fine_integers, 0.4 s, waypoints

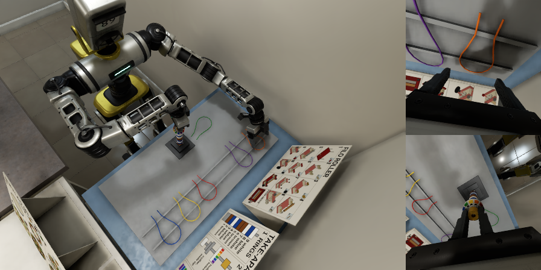R 409 26 217, 0 0 -100, -95 30 0, 21. L 682 321 69, 50 -1 -87, 2 100 0, 97. Base. Camera 734 -232 984, -26 35 -90, 72 69 6
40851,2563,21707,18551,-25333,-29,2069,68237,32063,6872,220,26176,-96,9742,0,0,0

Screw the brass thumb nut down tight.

40880,2567,21749,6423,-30745,55,1467,68245,32070,6872,287,26167,-149,9742,-55,1,0
